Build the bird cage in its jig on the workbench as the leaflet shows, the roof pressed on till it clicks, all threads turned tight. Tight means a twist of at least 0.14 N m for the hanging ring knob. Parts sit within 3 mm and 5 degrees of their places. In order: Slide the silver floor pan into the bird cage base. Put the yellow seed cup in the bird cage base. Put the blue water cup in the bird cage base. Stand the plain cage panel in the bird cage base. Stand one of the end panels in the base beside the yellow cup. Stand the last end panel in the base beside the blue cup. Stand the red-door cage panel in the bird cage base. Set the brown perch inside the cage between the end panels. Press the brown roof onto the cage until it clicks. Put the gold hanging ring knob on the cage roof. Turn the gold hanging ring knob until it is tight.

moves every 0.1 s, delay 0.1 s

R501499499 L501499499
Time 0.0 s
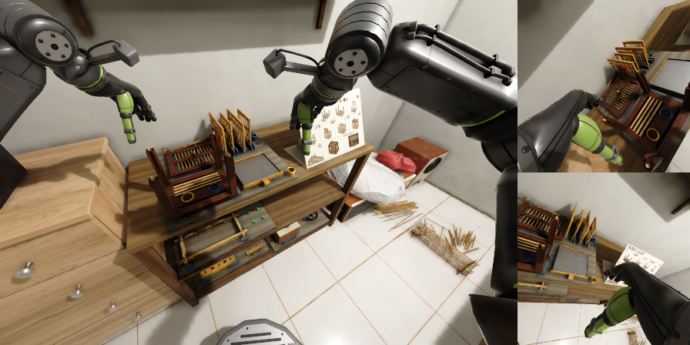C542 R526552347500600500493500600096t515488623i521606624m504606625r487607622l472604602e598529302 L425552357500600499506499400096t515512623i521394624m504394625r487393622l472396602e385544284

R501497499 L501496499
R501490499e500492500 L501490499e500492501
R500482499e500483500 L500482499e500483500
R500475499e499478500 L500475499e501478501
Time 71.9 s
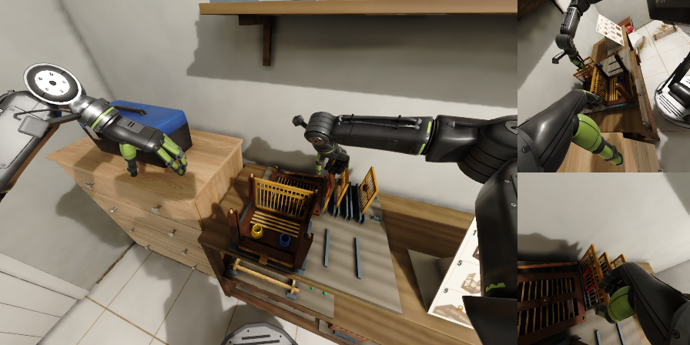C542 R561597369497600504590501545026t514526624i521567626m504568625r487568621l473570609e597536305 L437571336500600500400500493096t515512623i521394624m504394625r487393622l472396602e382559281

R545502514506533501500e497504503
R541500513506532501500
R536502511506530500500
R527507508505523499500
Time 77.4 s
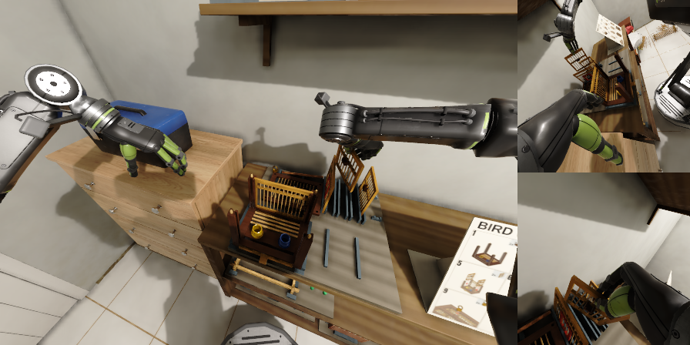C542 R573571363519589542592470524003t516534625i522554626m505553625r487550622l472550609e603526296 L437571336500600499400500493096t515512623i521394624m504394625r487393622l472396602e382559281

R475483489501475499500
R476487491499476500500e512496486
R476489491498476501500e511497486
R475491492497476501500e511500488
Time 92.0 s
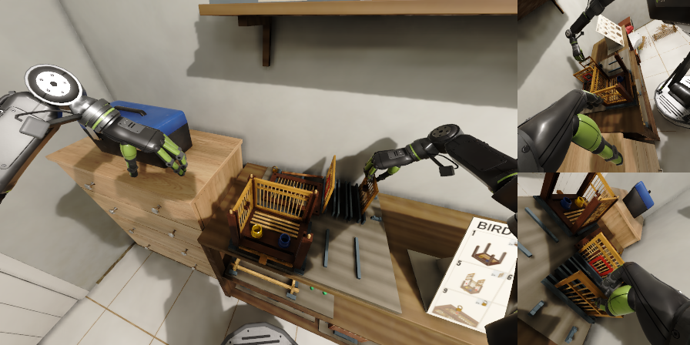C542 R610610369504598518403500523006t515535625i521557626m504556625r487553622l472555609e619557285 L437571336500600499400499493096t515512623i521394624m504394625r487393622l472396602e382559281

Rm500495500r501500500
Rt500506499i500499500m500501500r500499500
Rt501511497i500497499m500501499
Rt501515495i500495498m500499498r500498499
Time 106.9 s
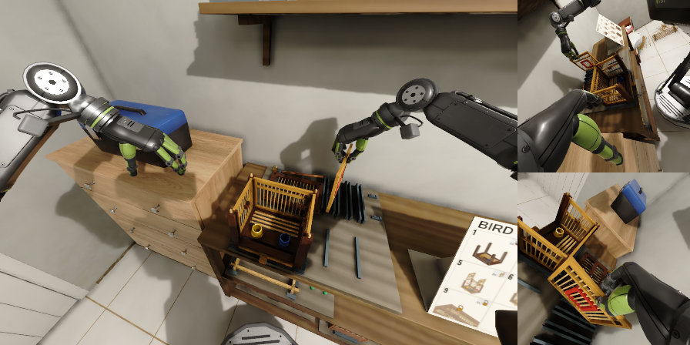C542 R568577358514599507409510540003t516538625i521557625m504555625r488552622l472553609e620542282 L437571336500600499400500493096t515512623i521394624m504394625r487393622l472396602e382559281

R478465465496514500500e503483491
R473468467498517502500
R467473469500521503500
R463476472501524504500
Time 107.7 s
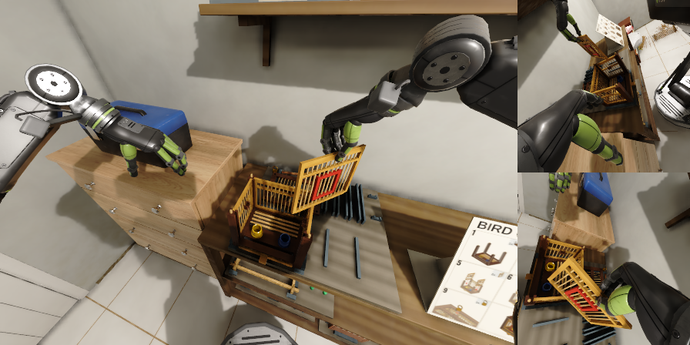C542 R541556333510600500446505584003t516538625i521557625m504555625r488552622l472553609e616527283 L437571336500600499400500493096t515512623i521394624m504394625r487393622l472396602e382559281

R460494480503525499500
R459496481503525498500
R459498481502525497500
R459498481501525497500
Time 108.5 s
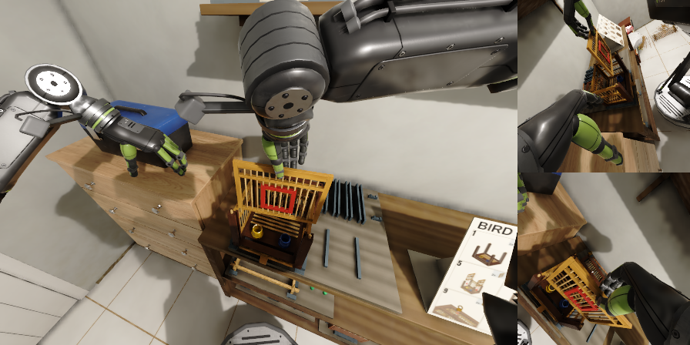C542 R510555318517599497511501599003t516538625i521557625m504555625r488552622l472553609e576501296 L437571336500600499400500493096t515512623i521394624m504394625r487393622l472396602e382559281

R499510498
hold
hold
hold
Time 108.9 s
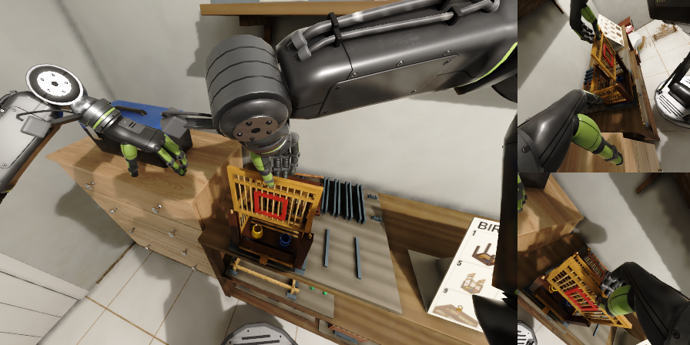C542 R507559317517599497518500598003t516538625i521557625m504555625r488552622l472553609e571501297 L437571336500600499400500493096t515512623i521394624m504394625r487393622l472396602e382559281

hold
hold
R502499499
hold
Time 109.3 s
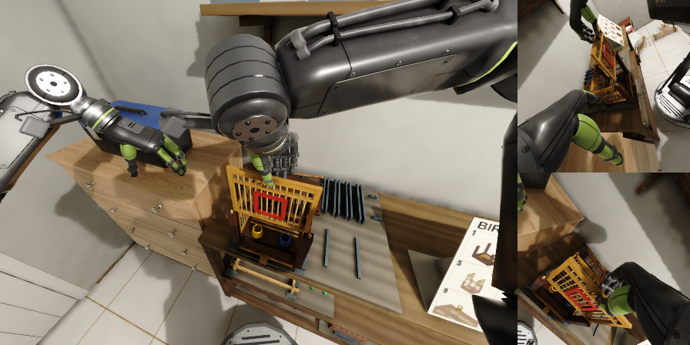C542 R507559317517599497517500598003t516538625i521557625m504555625r488552622l472553609e571501298 L437571336500600500400500493096t515512623i521394624m504394625r487393622l472396602e382559281

hold
hold
hold
hold
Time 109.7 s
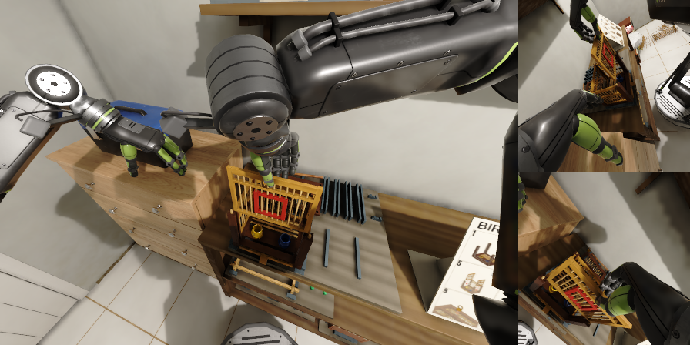C542 R507559317517599497517500598003t516538625i521557625m504555625r488552622l472553609e571501297 L437571336500600499400500493096t515512623i521394624m504394625r487393622l472396602e382559281

hold
R502499499
hold
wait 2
R502504499
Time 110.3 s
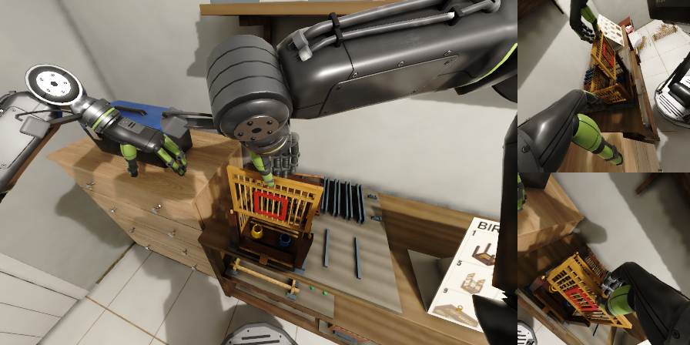C542 R507559317517599497517500598003t516538625i521557625m504555625r488552622l472553609e571501297 L437571336500600499400500493096t515512623i521394624m504394625r487393622l472396602e382559281

R502508499500500501500
R502508499
R502505499
R502505499
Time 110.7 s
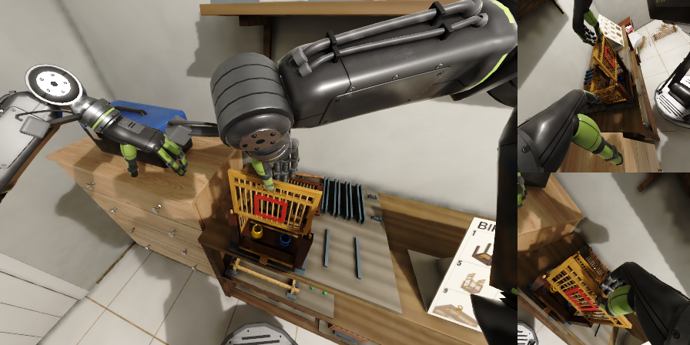C542 R507562317516599497517500598003t516538625i521557625m504555625r488552622l472553609e572502299 L437571336500600499400500493096t515512623i521394624m504394625r487393622l472396602e382559281

R501506499
hold
hold
hold
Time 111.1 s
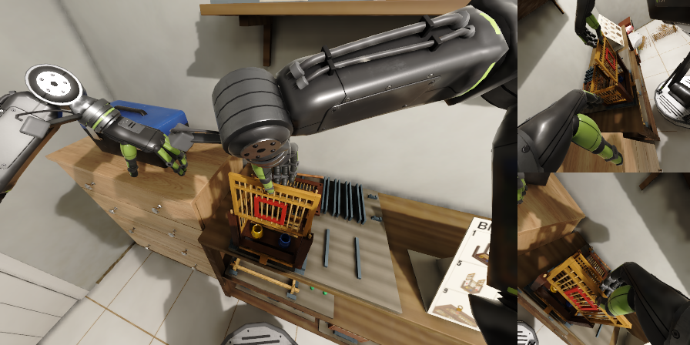C542 R507564317516599497517500598003t516538625i521557625m504555625r488552622l472553609e571503299 L437571336500600499400500493096t515512623i521394624m504394625r487393622l472396602e382559281

R502499499
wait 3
R501513499
R501528499
R501539499e492514512
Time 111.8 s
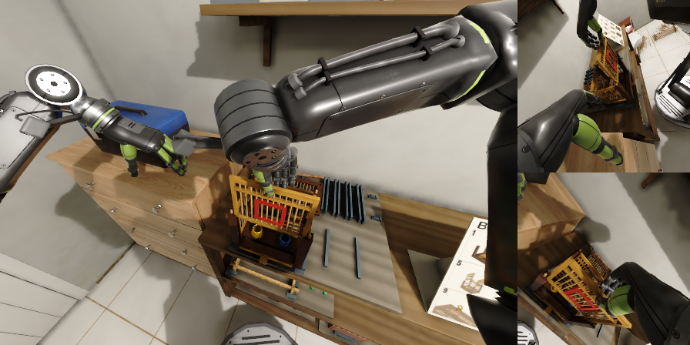C542 R507571317516599497517500598003t516538625i521557625m504555625r488552622l472553609e570506302 L437571336500600500400500493096t515512623i521394624m504394625r487393622l472396602e382559281

R501544499e490517514
R501547498e489521517
R501546498e487522516
R501543498e487521514
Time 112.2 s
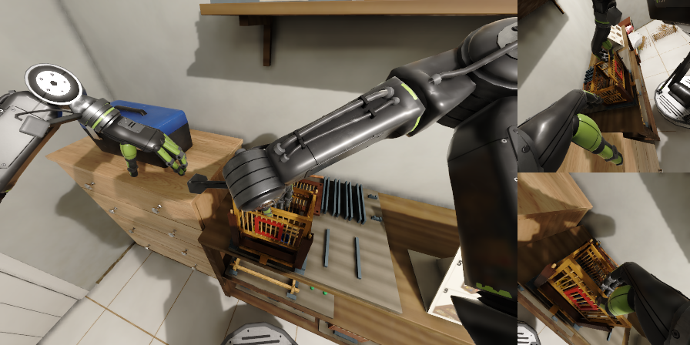C542 R507591317516599497517500598003t516538625i521557625m504555625r488552622l472553609e565514308 L437571336500600500400500493096t515512623i521394624m504394625r487393622l472396602e382559281

R501536498t498511496r500497499e489520512
R502525499500500500500e493515509
R502516499e495510505
R502507498
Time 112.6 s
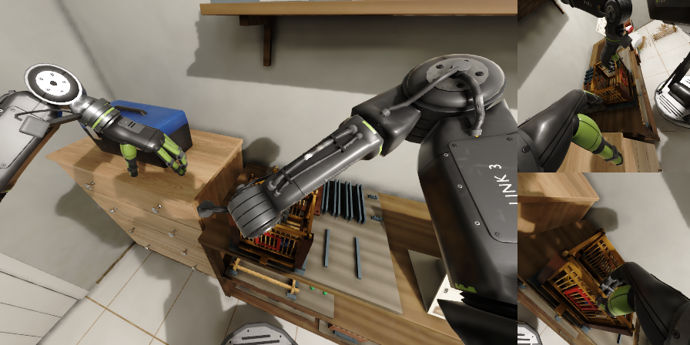C542 R507603317516599497517500599003t516537625i521557625m504555625r487552622l472553609e562520311 L437571336500600499400500493096t515512623i521394624m504394625r487393622l472396602e382559281

hold
R502500498
hold
Rt499509497i500494498m500499499r500498499
Rt500503499i500498499m500499500r500499500
Rt500499500i500501500m500501500r500501500l500501500
Rt500497500i500503500m500503500r500503500l500504500
Rt500495500i500505500m500505500r500505500l500506500
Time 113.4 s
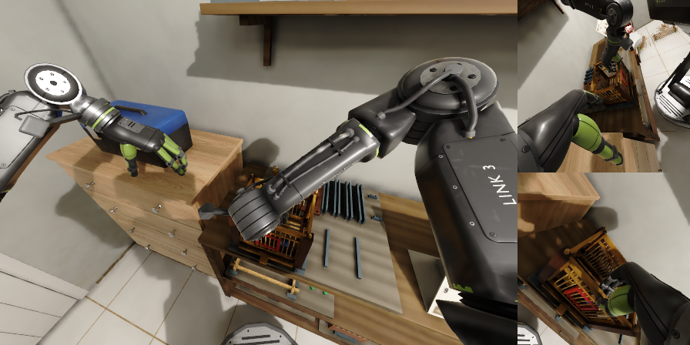C542 R507604317516599497517500598006t516536625i521558625m504556625r487553622l472554609e561521312 L437571336500600499400500493096t515512623i521394624m504394625r487393622l472396602e382559281

Rt499491500i500509500m500509500r501511499l500513500
Rt499493500i500506500r501509499
Rt500496500i500502500r500509500
hold
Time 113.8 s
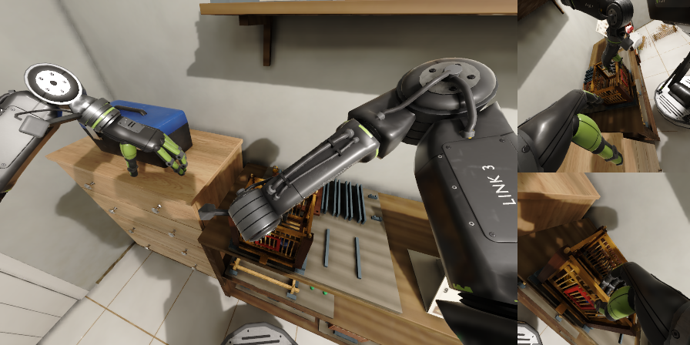C542 R507604317516599497517500598021t515529625i521566625m504564625r488562621l472565610e561521312 L437571336500600499400500493096t515512623i521394624m504394625r487393622l472396602e382559281

Rr500502500
hold
hold
hold
R501491499
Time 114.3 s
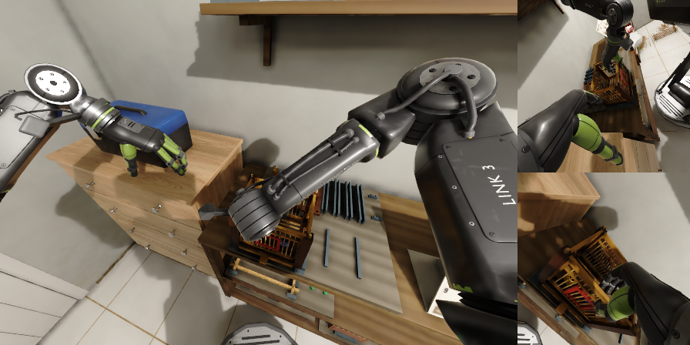C542 R507604317516599497517500598022t515528625i521565625m504565625r488566621l472567609e561521312 L437571336500600499400500493096t515512623i521394624m504394625r487393622l472396602e382559281

R501484499
R501482499
R501484499
R501490499
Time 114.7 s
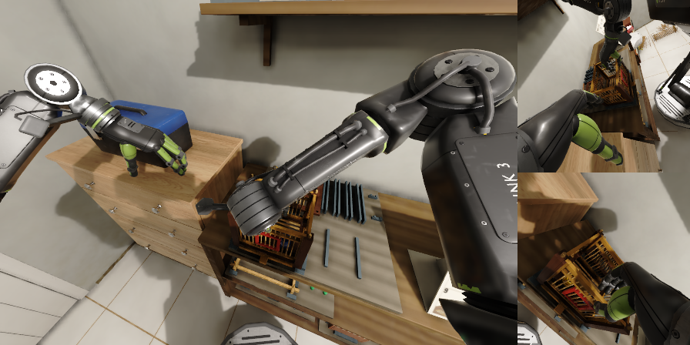C542 R507598317516599497517500598022t515528625i521565625m504565625r488566621l472567609e563517310 L437571336500600499400500493096t515512623i521394624m504394625r487393622l472396602e382559281

hold
hold
Ri500501500
Rt500496501i500506502m500502501r500499500
Rt499484502i501519503m500513502r501489493l502495498
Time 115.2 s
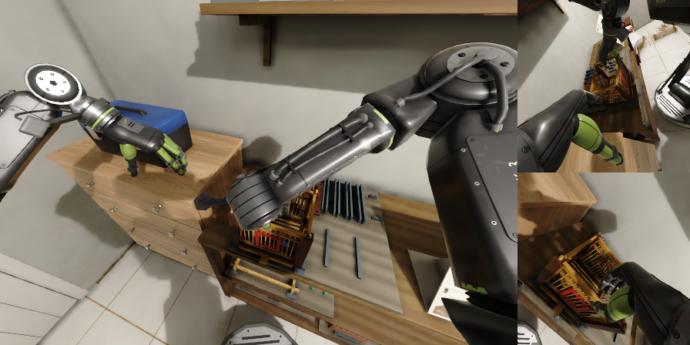C542 R507596317516599497517500598024t515527625i521567626m504566625r488565621l472567609e564517310 L437571336500600499400500493096t515512623i521394624m504394625r487393622l472396602e382559281

Rt500470501i502532501m501527502r501478476l505480488
Rt500466498i502532497m502534500r502476457l507471468
Rt500475496i502521496m502528498r501486457l505479459
Rt500487497i501509497r501497471l501493465
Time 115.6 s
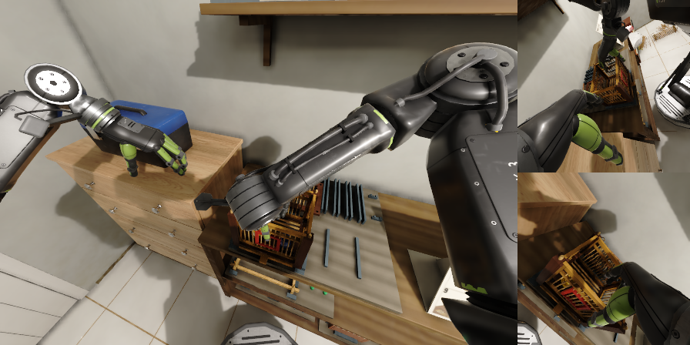C542 R507596317516599497517500598093t515493624i523601626m505600627r489539579l479538579e563517310 L437571336500600499400500493096t515512623i521394624m504394625r487393622l472396602e382559281

Rl500500482
hold
R503499501t500505501i500496500m500494500r500501498l500500498
R509498511t500513501i500490500m500488500
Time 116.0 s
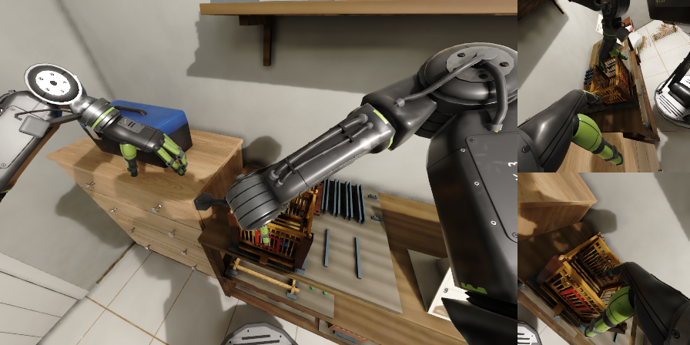C542 R507596317516599497517500598096t515488623i524602626m506606625r490540567l479538561e563517310 L437571336500600499400500493096t515512623i521394624m504394625r487393622l472396602e382559281

R516497524500501501500t500516501m500488500
R522497535500502501500t500513500m501488500
R527496541500502501500t500512500i500493499m501488500e532504494
R528496543500502501500t500513500i500490500m500488500e531504493
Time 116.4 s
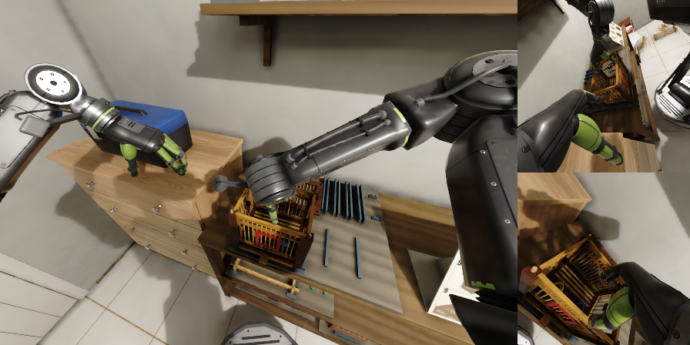C542 R514596329515599496519501598071t515505624i524592626m506591625r490540566l478539560e572518309 L437571336500600499400500493096t515512623i521394624m504394625r487393622l472396602e382559281

R527495543500502502500t500513500i500489500m500488500e527506494
R527497543t500511500i500489500m500488500
R528499543500502501500t500509500i500488500m500488500
R527504542500502501500t500509500i500488500m500488500
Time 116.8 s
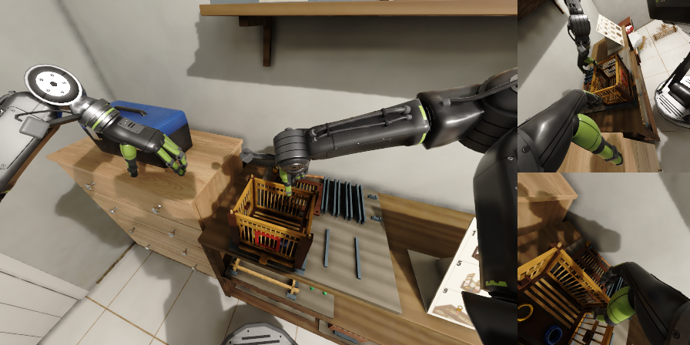C542 R526595348513599495521502598041t515520624i524578626m507575626r490541566l478539560e585521306 L437571336500600500400500493096t515512623i521394624m504394625r487393622l472396602e382559281

R526509541501502501500t500508500i500494500m500494500
R525515540501502501500t500503500i500494500m500496500e505514503
R524520538t500499500i500498500e500514505
R522523536502502500500t500503499i500496499m500496499r500500499l501500499
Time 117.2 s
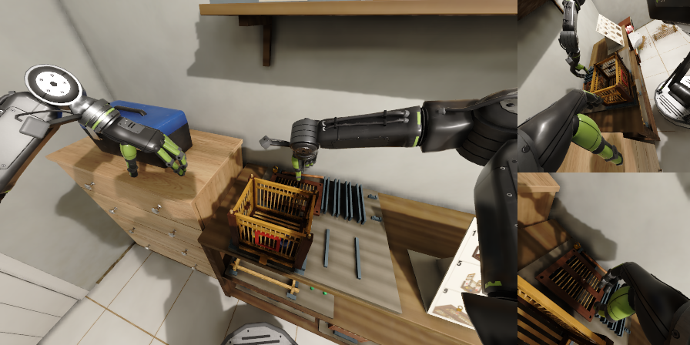C542 R539601369512599494525503597024t515527624i524567626m506566626r490541566l478539560e589528307 L437571336500600500400500493096t515512623i521394624m504394625r487393622l472396602e382559281

R520524533t500500499i500499500m500499500r500499500
R519523531502501500500t500504499i500497499m500498499r500500499
R518522530503501500500t501507499i500496499m500497499r500500497l500500498
R516520527503501500500t501510498i499494499m500496498l501500497
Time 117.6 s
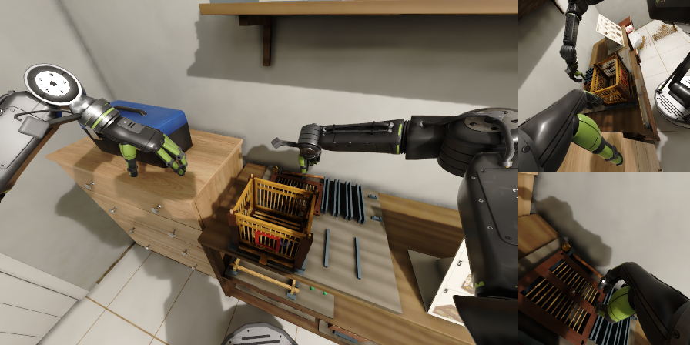C542 R548611383512599496527501596018t515530623i524564625m506563625r490540565l479539559e588537310 L437571336500600500400500493096t515512623i521394624m504394625r487393622l472396602e382559280

R516520526503502500500r500500497
R516519526t499494501i500504501m500504501r500500502l500500502
R515519526503501499500t499492502i501505501r500500502l500500502e487518507
R516520526503501499500e484519508
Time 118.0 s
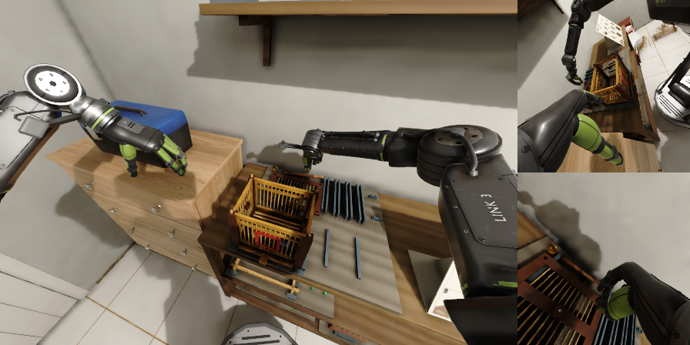C542 R555620395512599499529498596018t515531623i523564625m506564625r490540564l479539559e584545313 L437571336500600500400500493096t515512623i521394624m504394625r487393622l472396602e382559280

R515520526503501500500r500500502l500500501e482521508
R515520526503501500500e480525508
R514520524503501499500r500500501
R511520517
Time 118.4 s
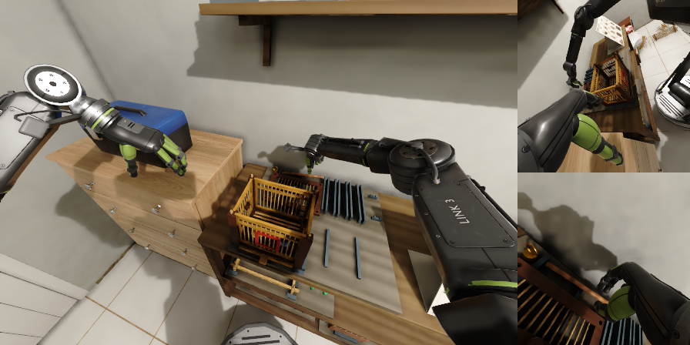C542 R561628406513599501530495595021t515529624i524565625m506565625r490540566l479539560e579551315 L437571336500600499400500493096t515512623i521394624m504394625r487393622l472396602e382558280

R506519510502501500500
R502513503
hold
hold
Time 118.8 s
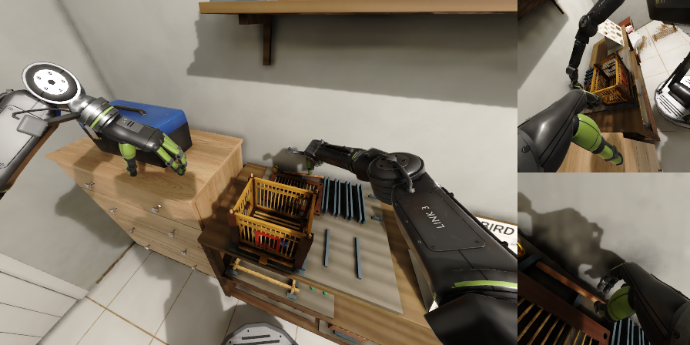C542 R564635410513599503531493595021t515528624i524565625m506565625r490540566l479539560e573561316 L437571335500600499400500493096t515512623i521394624m504394625r487393622l472396602e382559280

hold
hold
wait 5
R499498499
hold
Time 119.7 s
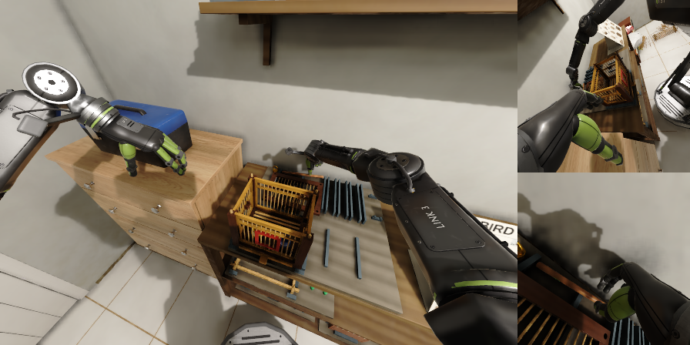C542 R564635410513599503531493595021t515528624i524565625m506565625r490540566l479539560e573561316 L437571336500600499400500493096t515512623i521394624m504394625r487393622l472396602e382559280

R500499498
hold
R501500498
R500504498
